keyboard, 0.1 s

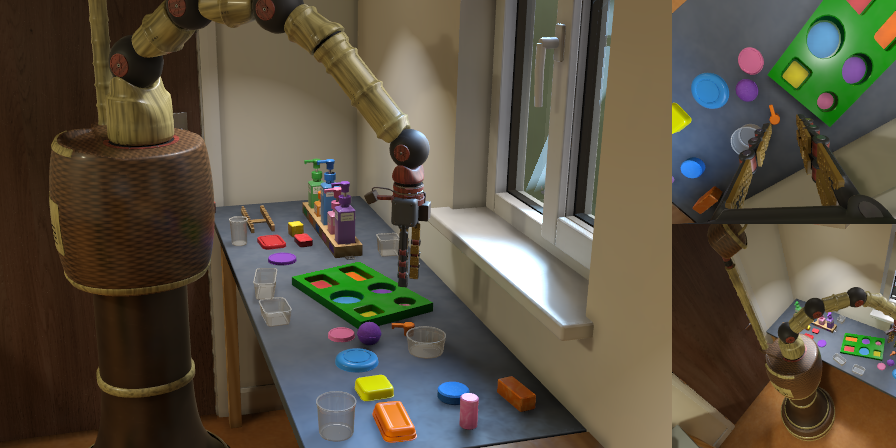R 148 718 1813, -1 100 1, 29 -1 96, 41. Camera 1633, 0 32 95, 100 0 0

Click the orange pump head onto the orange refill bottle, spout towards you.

> d2 f20 s8 e3
